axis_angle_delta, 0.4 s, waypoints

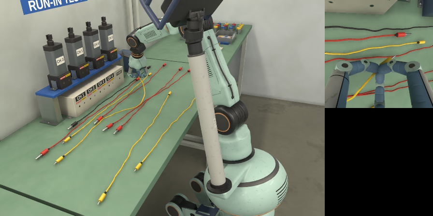R 564 -84 74, 30 -26 -92, -30 -94 17, 1, tips 0 -8 132, 6 3 129, -7 7 133. Base. Camera -434 888 631, 57 -67 -48, -77 -64 -3

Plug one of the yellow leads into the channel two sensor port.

position: -1.0 7.4 -0.1; rotation: 0.00 -0.15 0.99 27.1; gripper: 0.0; thumb: 0.0 1.2 -0.9; index: -1.2 -0.7 -1.0; middle: 1.7 -1.2 -1.6
base: 0.0 0.0 0.0
